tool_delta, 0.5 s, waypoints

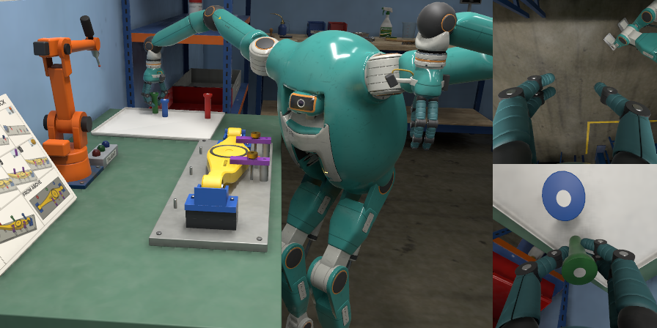R -364 482 2031, 0 100 0, -77 1 -63, 14, tips 0 -15 144, 12 16 146, -12 15 146. L 369 297 1008, -1 100 1, 14 -1 99, 59, tips 0 39 145, 12 -38 147, -12 -38 147. Base. Camera 1330, 1 34 94, 100 -3 0

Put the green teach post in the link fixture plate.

R532513415500500479486t500523488i500481492m500482492 L500500500500500500501t500501500i500499500m500500500 B500500500
